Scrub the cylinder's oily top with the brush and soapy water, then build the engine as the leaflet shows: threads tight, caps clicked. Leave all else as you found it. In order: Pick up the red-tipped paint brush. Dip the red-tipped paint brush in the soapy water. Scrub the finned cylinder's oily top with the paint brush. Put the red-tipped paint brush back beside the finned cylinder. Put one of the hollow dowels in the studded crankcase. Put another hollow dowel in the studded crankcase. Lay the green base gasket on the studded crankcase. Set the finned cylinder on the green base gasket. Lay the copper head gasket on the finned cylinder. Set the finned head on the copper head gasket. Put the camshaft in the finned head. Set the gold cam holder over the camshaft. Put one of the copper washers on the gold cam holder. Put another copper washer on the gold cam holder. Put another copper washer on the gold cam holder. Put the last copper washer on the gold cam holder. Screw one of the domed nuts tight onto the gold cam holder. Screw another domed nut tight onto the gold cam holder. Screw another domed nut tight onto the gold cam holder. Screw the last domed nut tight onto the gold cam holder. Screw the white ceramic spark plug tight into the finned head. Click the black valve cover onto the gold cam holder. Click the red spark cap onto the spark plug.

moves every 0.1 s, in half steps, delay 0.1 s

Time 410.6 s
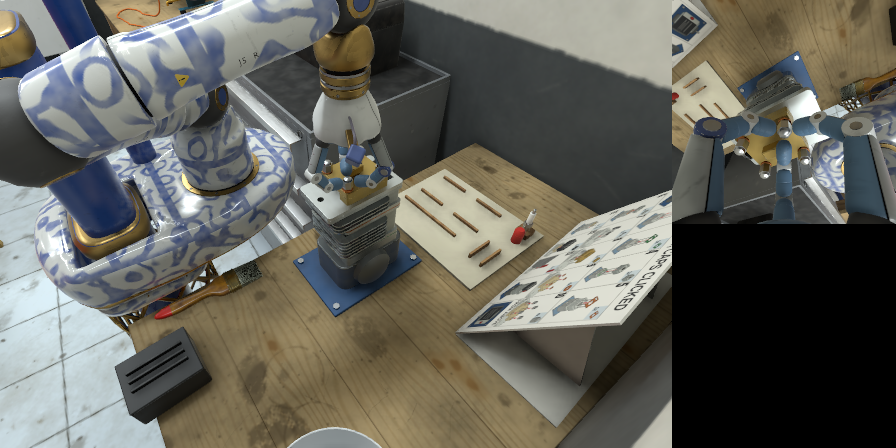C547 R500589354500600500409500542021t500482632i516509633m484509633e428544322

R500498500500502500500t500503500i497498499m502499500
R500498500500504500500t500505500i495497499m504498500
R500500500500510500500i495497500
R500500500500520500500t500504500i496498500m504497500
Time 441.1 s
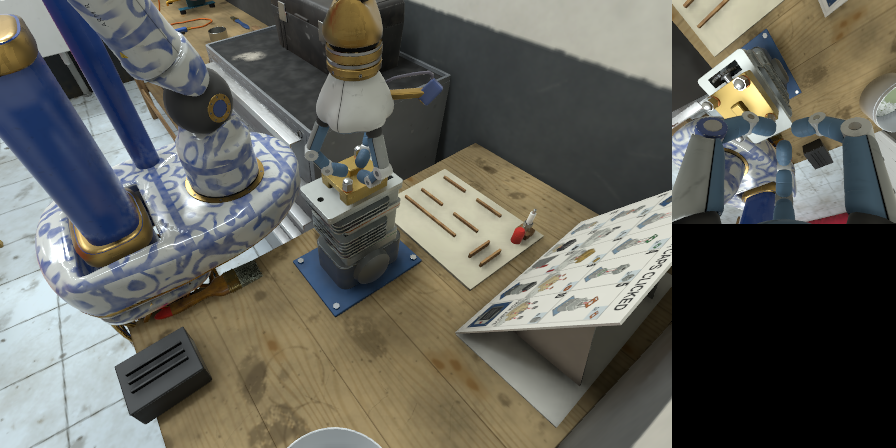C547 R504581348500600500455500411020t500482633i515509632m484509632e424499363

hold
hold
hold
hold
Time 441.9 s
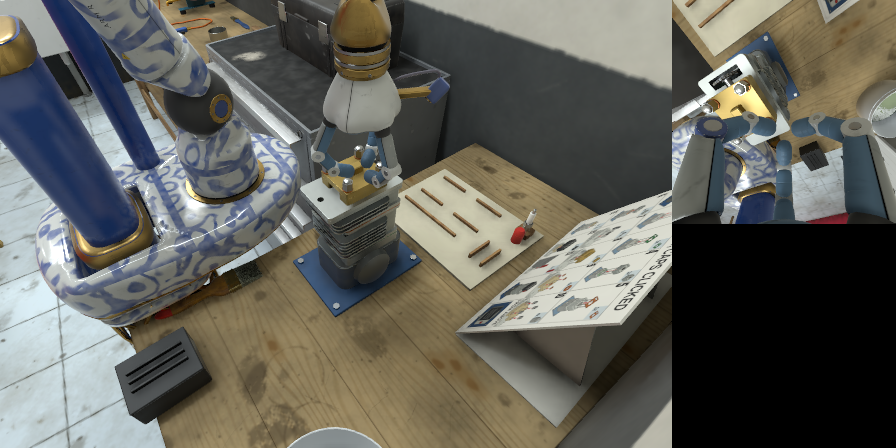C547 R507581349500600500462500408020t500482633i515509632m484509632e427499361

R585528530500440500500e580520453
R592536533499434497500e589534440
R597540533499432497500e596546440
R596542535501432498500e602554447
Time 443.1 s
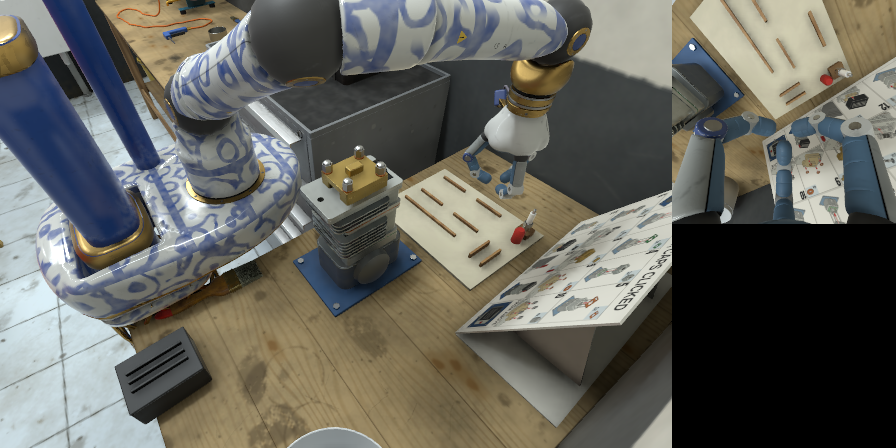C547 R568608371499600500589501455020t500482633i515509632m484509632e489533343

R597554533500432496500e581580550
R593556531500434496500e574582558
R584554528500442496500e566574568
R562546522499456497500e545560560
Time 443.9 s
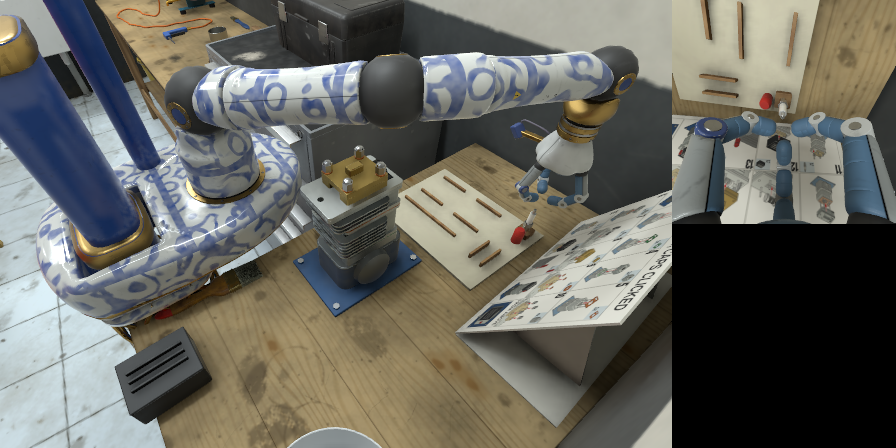C547 R595627381500600500598500521020t500482633i515509632m484509632e516560365

hold
R499522497
R498542495
R500544496
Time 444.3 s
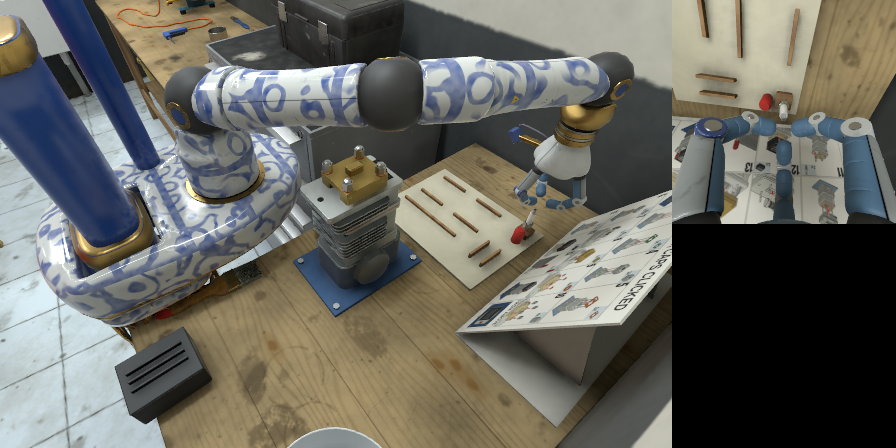C547 R595630380500600500598500521020t500482633i515509632m484509632e515561364

R500536500
R499532502
R500526500
R500516500
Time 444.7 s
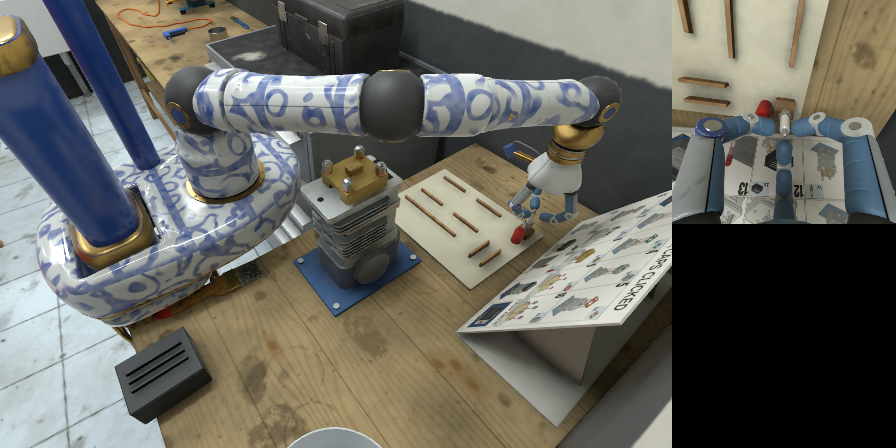C547 R595638380500600500598500521020t500482633i515509632m484509632e516565363

hold
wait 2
Rt500506499i496497500m504497500
hold
Rt500505500m504498500
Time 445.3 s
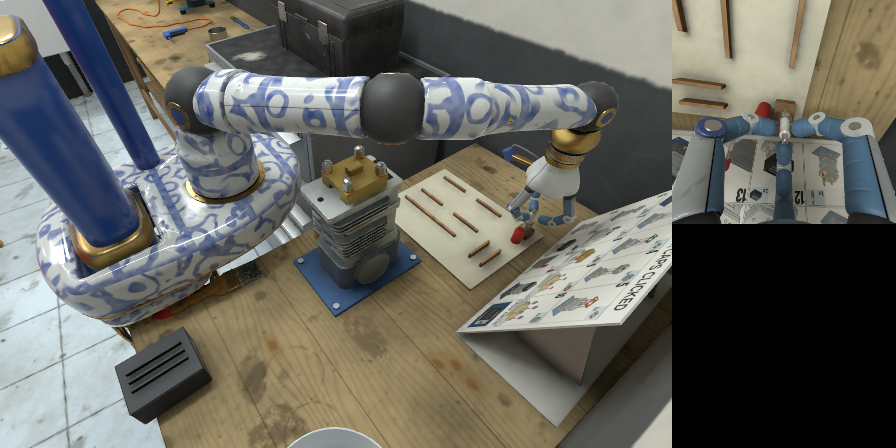C547 R595639380500600500598499521018t500483633i514509632m485509633e516566363

Rt500504500i496498500m504498500
Rt500499500i500500501m504498500
Ri501500500m504498500
Rt500502499i497498498m502499498
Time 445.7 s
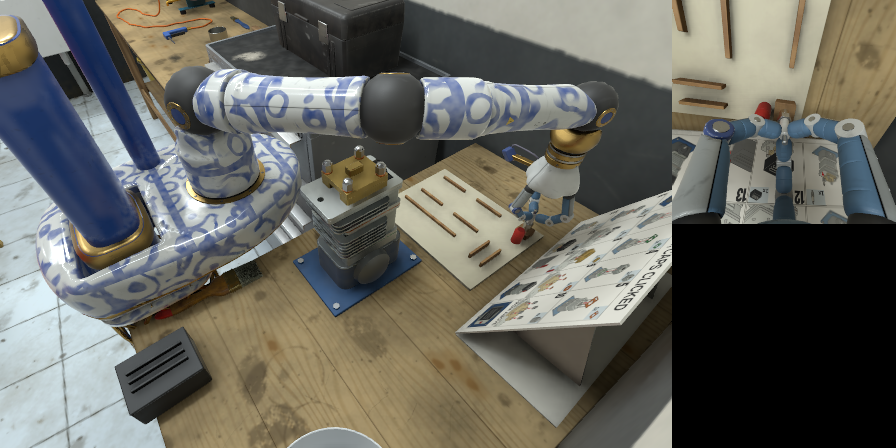C547 R595639380501600500598499521009t500488633i511507633m489506633e516566363

Rt500506497i492496495m505497495
Rt500507496i491495494m506496494
hold
Rt500505497
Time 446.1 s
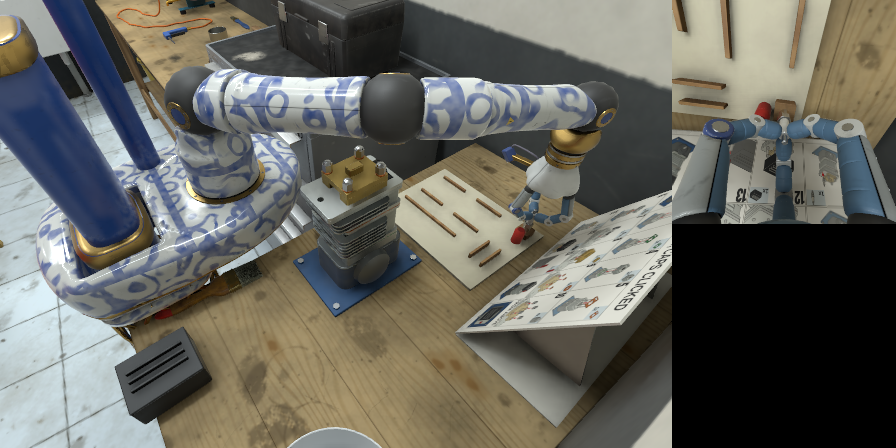C547 R595639380500600500598500521007t500489632i510506632m491505632e516566363

hold
Rm506497496
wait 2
R500488500
R500478500
R498472499
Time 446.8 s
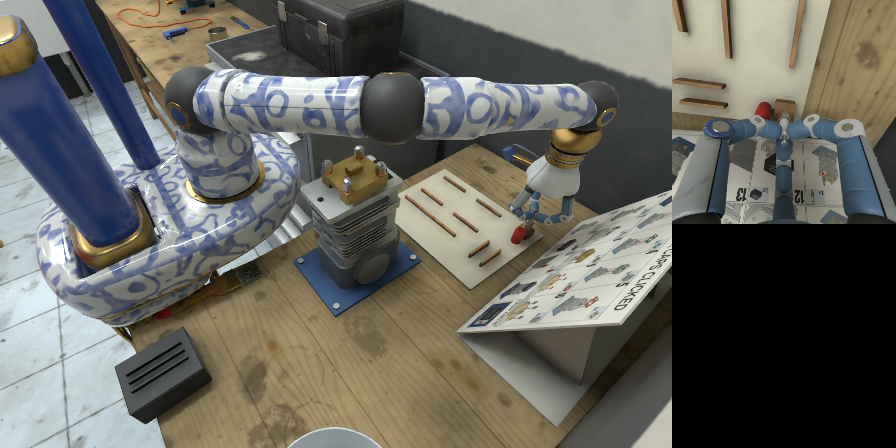C547 R595638380500600500598499521007t500489632i510506632m491505632e516565363

R497466497499496502500
R486452491499484502500
R472436485500472500500e476460463
R458420475501460498500m507497496e464448448
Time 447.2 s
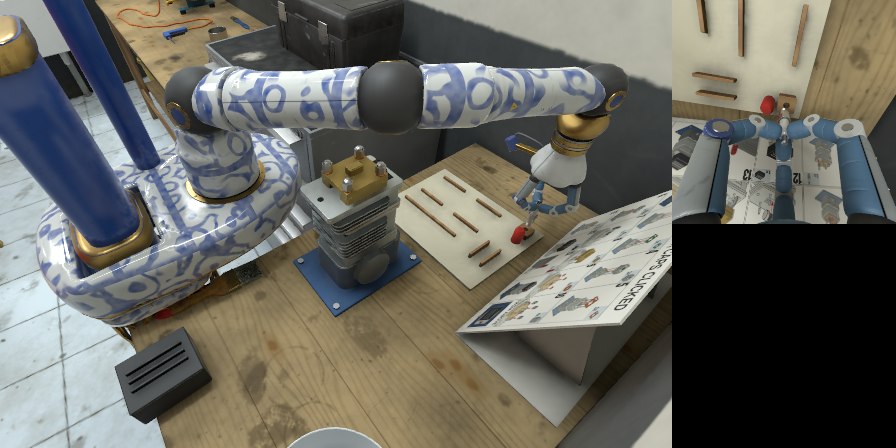C547 R594631379500600500597500526007t500489632i510506632m491505632e515560362

R449412470500452500500t500506496i491495494m508497495e456444447
R440408466501446503500t500507496i490494493m509496494e445442447
R433406463501442503500t500507495e437444446
R424410464502440501500e431446446
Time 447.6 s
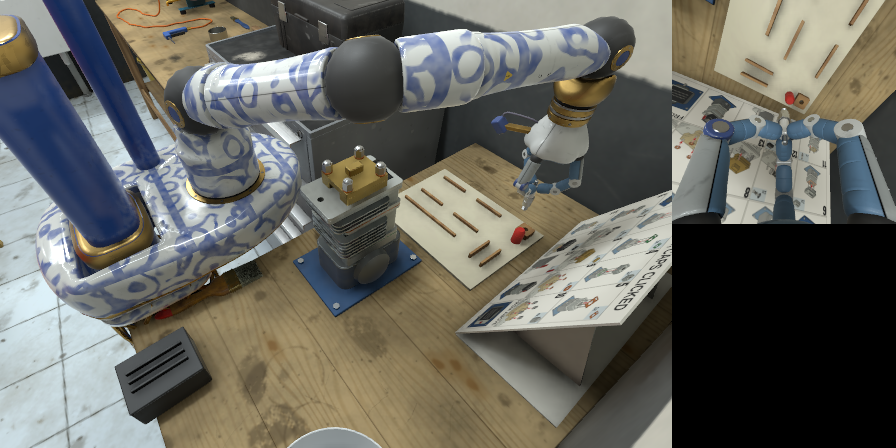C547 R581609372501600500578500562006t500489632i510506632m491505632e501545347

R416414463500442500500e426448448
R408420465499444502500e421454450
R406426466501446503500e416460455
R401434468501448503500e411466458
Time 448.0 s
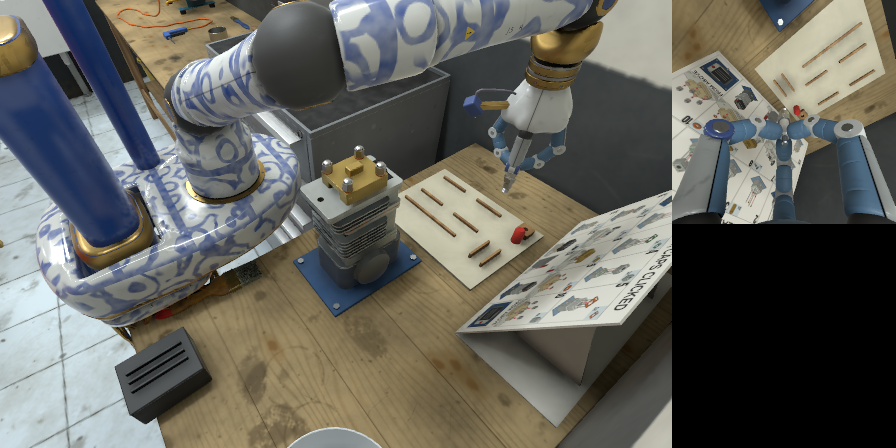C547 R565593365501600499549500587006t500489632i510506632m491505632e487536339

R396440471501450503500e408474461
R392444476501452503500e407480464
R388448479501452503500e404490465
R386454480501454503500
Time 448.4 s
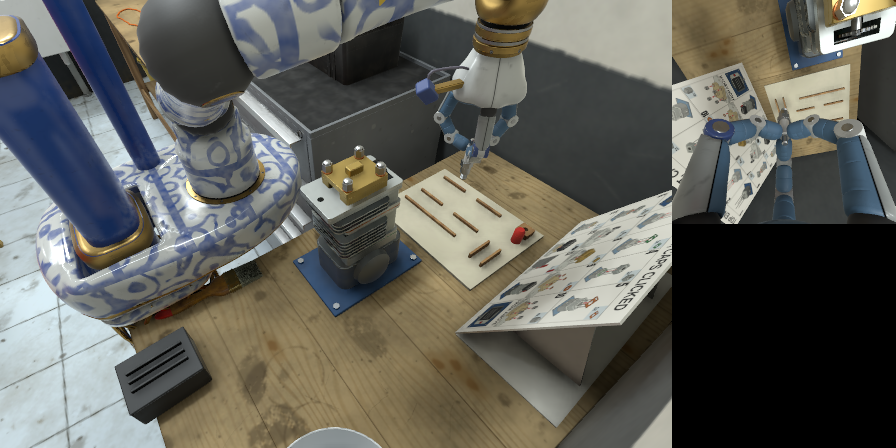C547 R542580359501600500514500599006t500489632i510506632m491505632e467530330

R382460483501454503500e391486484
R381470487501454503500e388490489
R379478492501456503500e386494497
R380496495501456503500e390514492
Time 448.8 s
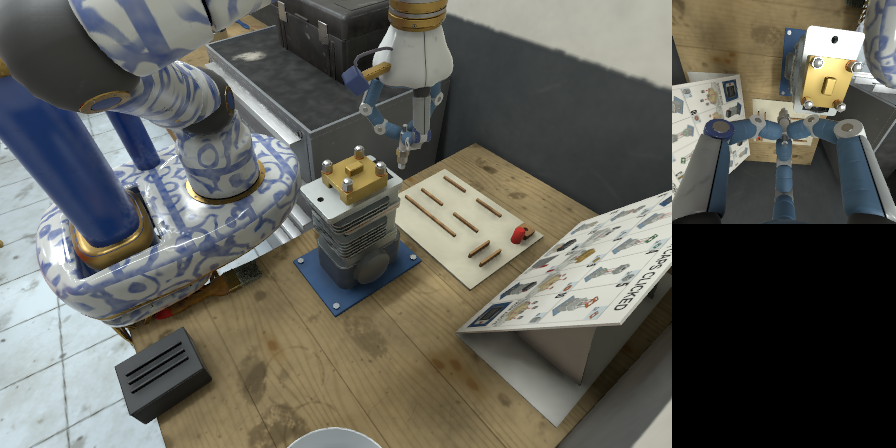C547 R517572356501600500479501598006t500489632i510506632m491505632e443528325

R385516499501458503500
R412540501501466503500
R444556502501478503500
R473550503501490503500
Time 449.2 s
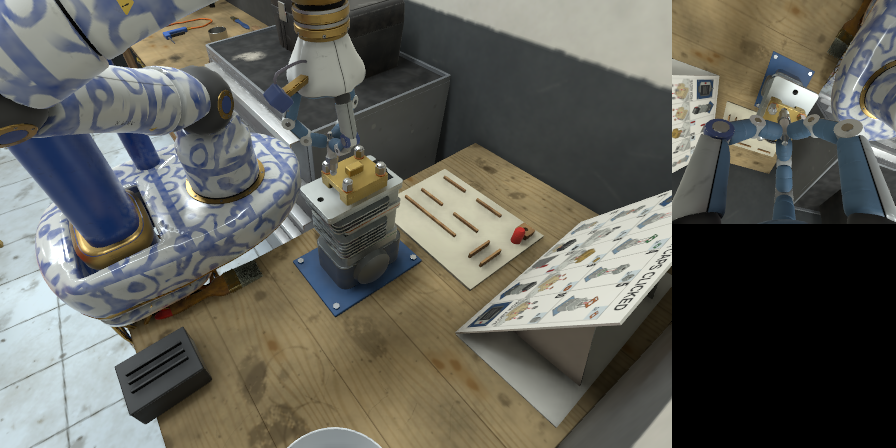C547 R493575355501600500451501587006t500489632i510506632m491505632e422535322

R491532501
R497516501
R500504500500498500500t500505497i493495495m506499497
hold
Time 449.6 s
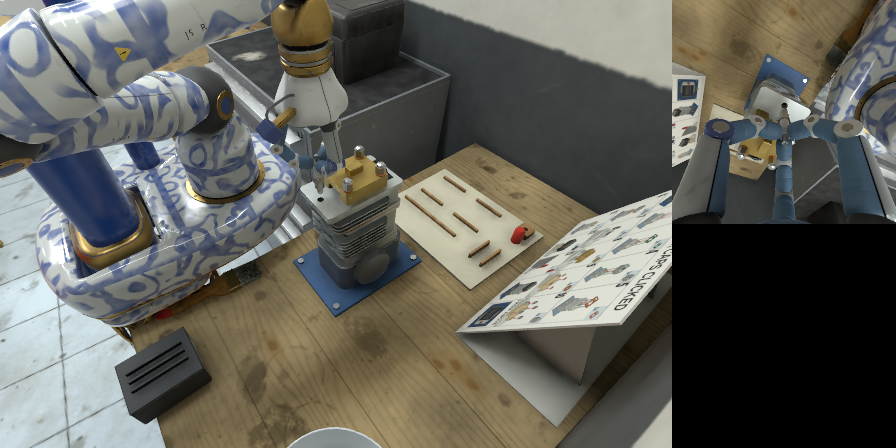C547 R489583355500600500447500585006t500489632i510506632m491505632e418540320

R500500500500500500500
hold
R500506500
R500512500
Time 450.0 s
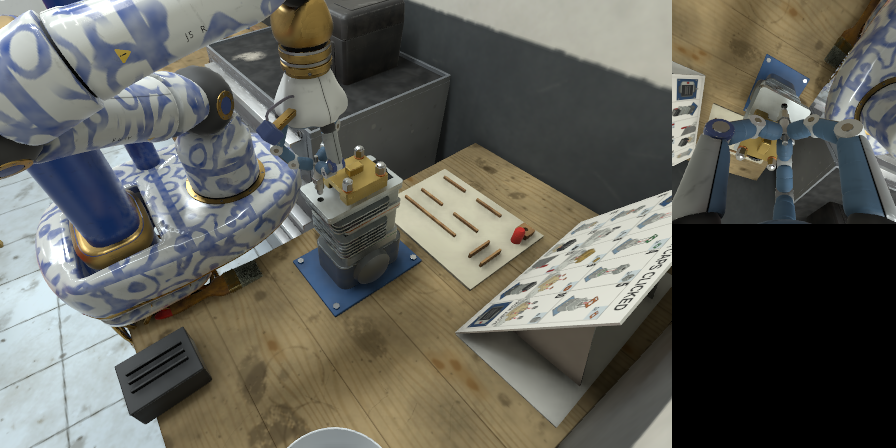C547 R489583355500600500446500584006t500489632i510507632m491506632e418541320

R500514500i492495494m507498496
R499512502
R500508500m507497496
R500508500i491495494
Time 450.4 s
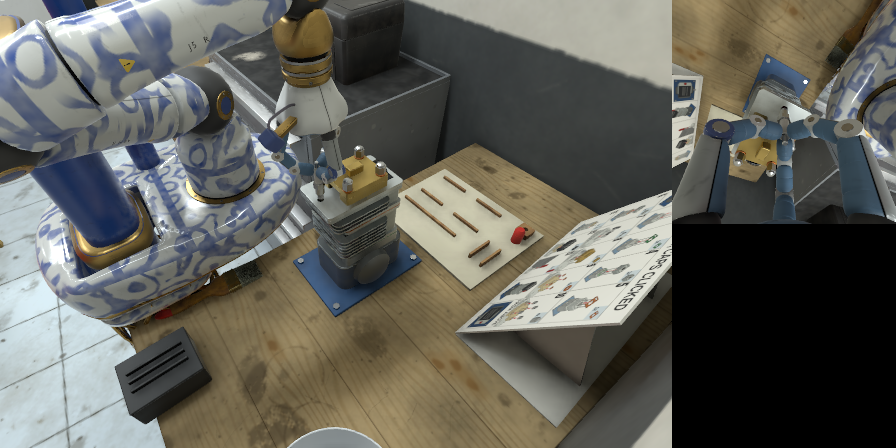C547 R489586355500600500446500584006t500489632i510507632m491506632e418542320

R500508500
R500508500
R502506501
R502506501
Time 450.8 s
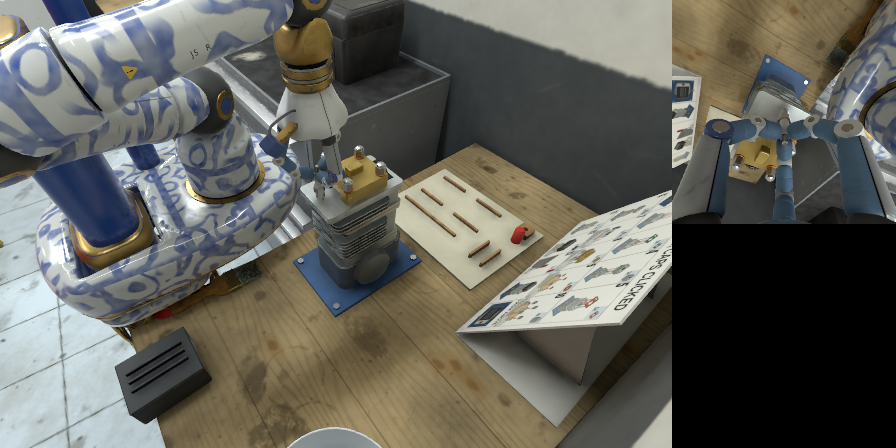C547 R489588355500600500446500584006t500489632i510507632m491506632e418543319

hold
hold
Rt499506496i491494493m508497495
Rt499506496
R500500500500502500500t499506496
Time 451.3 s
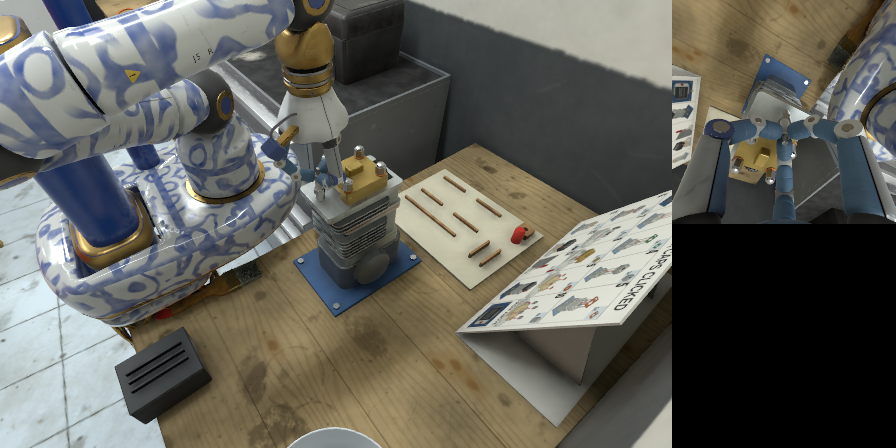C547 R489589355500600500446500584006t500490632i510507632m491506632e418543319

R500500500500516500500
R500498500500532500500
R500498500500552500500
R500500500500570500500t499506496i490494493m509496494e485476516
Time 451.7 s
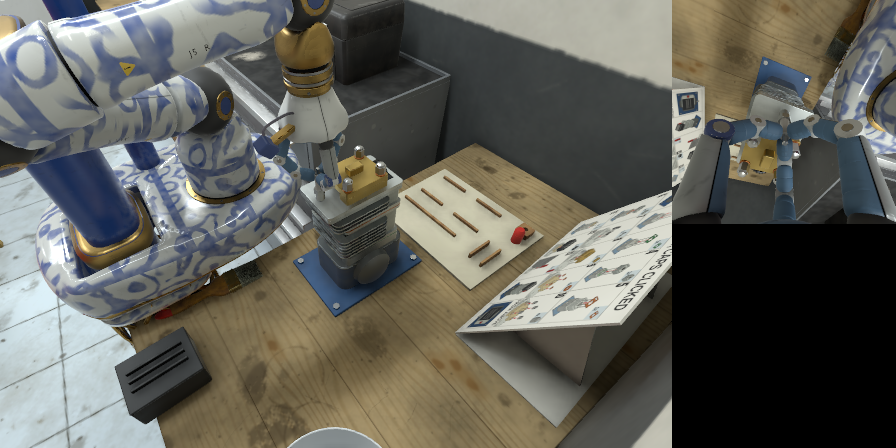C547 R490589355500600500462500592006t500490632i510507632m491506632e417541320

R500500500500590500500t499507495i489494491e497496503
R500500500502606501500t499507495i489494492e498502499
R500500500502614501500e497498503
R500498500501616503500t499507495e503504499
